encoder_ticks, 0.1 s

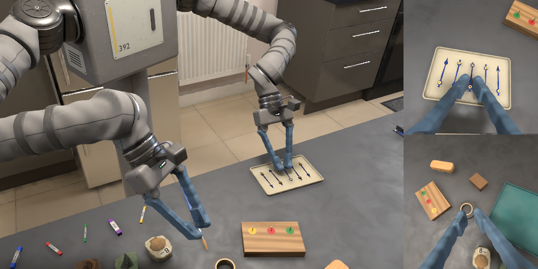R joints 63 59 -62 115 -147 82 16, 610 -264 135, 59 16 -79, 26 -97 0, 14. L joints 56 44 -73 117 -163 80 25, 564 109 22, 54 -26 -80, -43 -90 0, 8. Camera 904 -542 650, -57 57 -60, 71 71 0
2764,2723,1343,3358,376,2979,2228,14,2684,2545,1217,3374,188,2955,2327,8

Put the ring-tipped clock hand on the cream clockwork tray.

2764,2723,1343,3358,376,2979,2228,14,2684,2545,1217,3374,188,2955,2327,16
